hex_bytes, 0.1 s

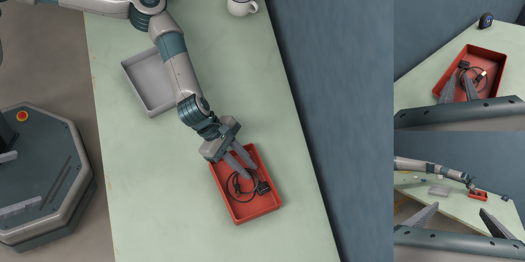R -417 1364 538, 78 42 47, 53 -2 -85, 128. L 145 1609 657, 60 70 -37, -53 0 -85, 25. Camera 1639, 0 90 44, 100 0 0

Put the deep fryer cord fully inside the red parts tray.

800800800800800800000800800800800800800CD2
